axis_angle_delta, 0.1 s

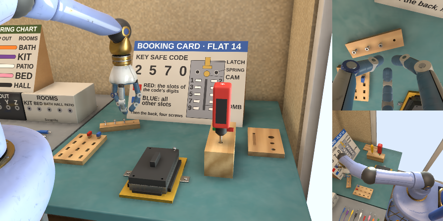R 649 -32 839, -1 0 -100, -36 -93 1, 17, tips 0 -17 147, 14 8 146, -14 8 146. Base. Camera -249 -402 1197, 90 23 -36, 24 -97 -4

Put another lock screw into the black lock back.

position: 1.5 1.6 -1.6; rotation: 0.46 -0.89 -0.01 0.6; gripper: 1.7; thumb: 0.0 0.1 -0.1; index: 0.0 0.0 0.0; middle: 0.0 0.0 0.0
